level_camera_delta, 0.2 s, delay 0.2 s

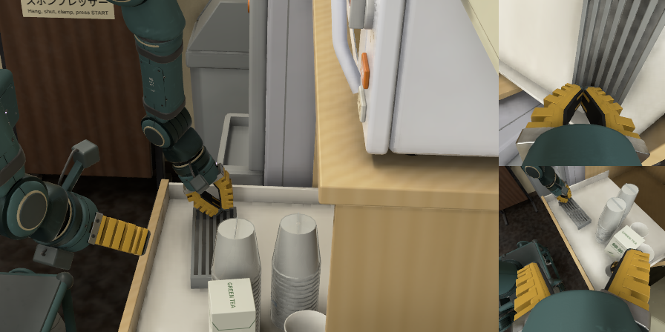R -185 611 839, 37 67 64, 90 -8 -44, 87. L -48 828 1229, 47 88 3, -88 47 -5, 0. Camera 871, 0 52 86, 100 -1 0

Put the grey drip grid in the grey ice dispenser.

R500500500 L489503509500466500500
